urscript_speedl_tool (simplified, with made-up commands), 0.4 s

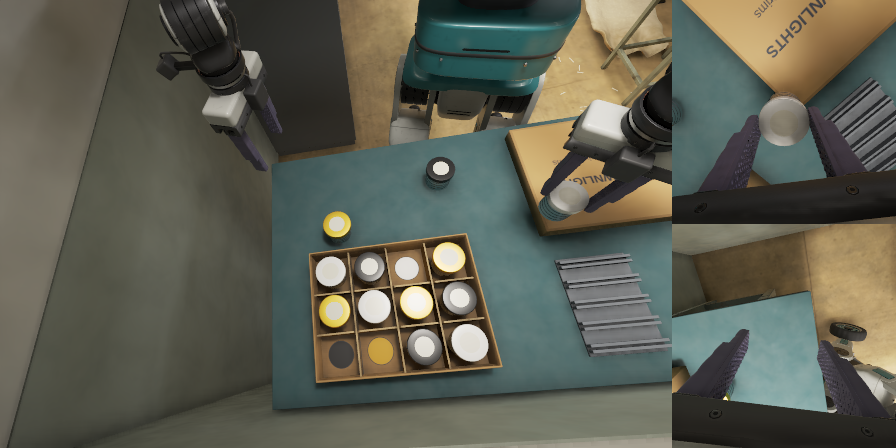R -209 487 373, 0 100 0, 25 0 97, 80. L 314 496 230, 1 100 1, 85 0 -52, 56. Base. Camera 1425, -13 92 37, 99 14 0

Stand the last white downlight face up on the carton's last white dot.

right: speedl(in_tool([0.000, 0.000, 0.000, 0.00, 0.00, 0.00]), a=5)
right: rq_move(95)
left: speedl(in_tool([-0.214, -0.187, -0.002, 0.00, 0.00, -0.02]), a=5)
left: rq_move(162)
set_base([0.000, 0.000, 0.000])
